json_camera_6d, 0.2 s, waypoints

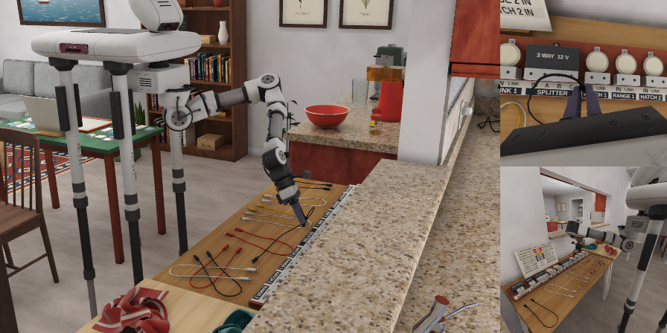R 175 177 1683, 43 90 3, -21 14 -97, 11. Base. Camera 1564, -1 -94 -33
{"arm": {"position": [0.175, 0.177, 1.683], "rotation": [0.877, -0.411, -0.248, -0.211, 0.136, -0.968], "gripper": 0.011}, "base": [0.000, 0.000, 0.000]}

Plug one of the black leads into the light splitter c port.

{"arm": {"position": [0.197, 0.183, 1.696], "rotation": [0.743, -0.513, -0.430, -0.362, 0.231, -0.903], "gripper": 0.000}, "base": [-0.001, 0.000, 0.000]}
